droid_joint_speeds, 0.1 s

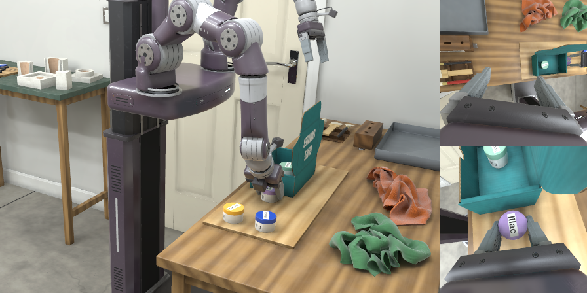R joints 11 45 47 82 71 40 9, 390 -116 36, 0 62 -79, 100 0 1, 53. L joints 46 8 -1 127 36 45 96, 351 352 344, 37 -22 -90, -24 -96 13, 94. Torso joints 780. Base. Camera 854 -1417 660, -41 85 -34, 89 45 4

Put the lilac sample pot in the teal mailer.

[0.03, -0.04, -0.02, 0.04, -0.05, 0.01, 0.03, 0.49, 0.00, 0.00, 0.00, 0.00, 0.00, 0.00, 0.00, 0.00, 0.001, 0.000, 0.000, 0.00]
